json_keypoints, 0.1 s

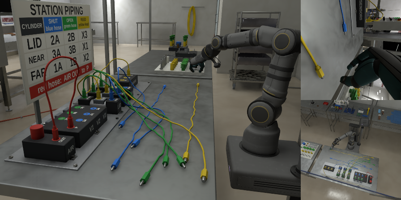R 332 -327 80, -3 -65 -76, 100 -1 -3, 12, tips 13 22 105, 13 56 106, 5 37 62. Base. Camera 293 1011 357, 19 -93 -31, -98 -20 0
{"arm": {"points": [335.2, -248.4, 170.8, 316.1, -326.8, 80.6, 347.7, -327.1, 79.6], "thumb": [12.7, 22.4, 104.9], "index": [12.9, 56.4, 105.6], "middle": [5.4, 36.8, 62.3]}, "base": [0.0, 0.0, 0.000]}

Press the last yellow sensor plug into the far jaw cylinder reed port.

{"arm": {"points": [322.2, -253.2, 137.1, 302.0, -336.2, 51.4, 332.9, -336.2, 49.8], "thumb": [12.6, 22.5, 104.9], "index": [12.8, 56.8, 104.9], "middle": [5.3, 36.5, 61.6]}, "base": [0.0, 0.2, 0.000]}
